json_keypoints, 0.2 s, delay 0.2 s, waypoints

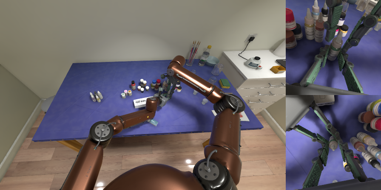R 642 -473 85, 0 0 -100, 100 -3 0, 33. L 639 -467 32, 35 -79 -50, -91 -41 0, 28. Camera 191 -32 780, 57 -26 -78, -41 -91 0
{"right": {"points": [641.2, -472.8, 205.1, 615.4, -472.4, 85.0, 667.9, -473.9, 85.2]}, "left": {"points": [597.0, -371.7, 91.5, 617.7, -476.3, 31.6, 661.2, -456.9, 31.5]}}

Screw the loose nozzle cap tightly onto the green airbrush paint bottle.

{"right": {"points": [641.8, -472.2, 205.2, 615.9, -473.4, 85.1, 668.5, -471.5, 85.3]}, "left": {"points": [597.8, -371.6, 91.3, 620.5, -475.3, 31.6, 658.6, -458.5, 31.6]}}
